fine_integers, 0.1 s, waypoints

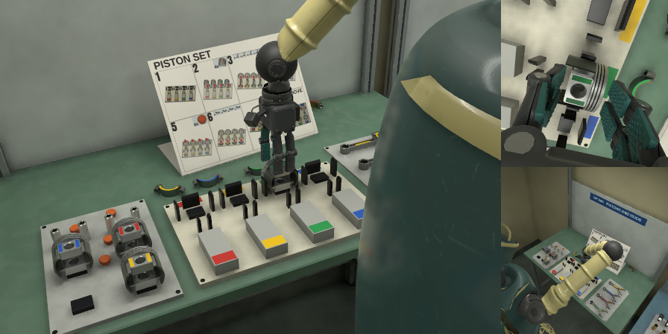R 688 -172 85, 0 2 -100, 98 -21 0, 56. Base. Camera -108 410 675, 72 -46 -52, -56 -82 -5
68841,-17243,8510,-24300,-19735,-173,5578,0,0,0

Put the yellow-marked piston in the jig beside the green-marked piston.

68532,-16210,9691,-24421,-19774,-55,6177,1,0,-5
